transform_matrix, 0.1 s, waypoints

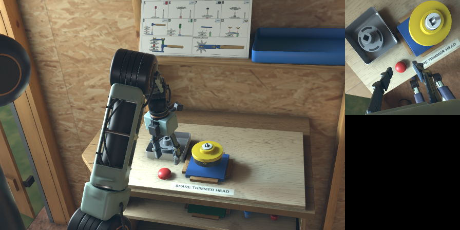R 527 153 105, 9 -1 -100, -5 -100 0, 68. Camera -363 -487 940, 71 48 -52, 52 -85 -8
matrix: 0.995 -0.047 0.087 0.527 -0.046 -0.999 -0.006 0.153 0.088 0.002 -0.996 0.105; gripper: 0.068

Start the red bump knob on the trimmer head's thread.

matrix: 1.000 -0.010 0.019 0.517 -0.010 -1.000 0.003 0.163 0.019 -0.003 -1.000 0.088
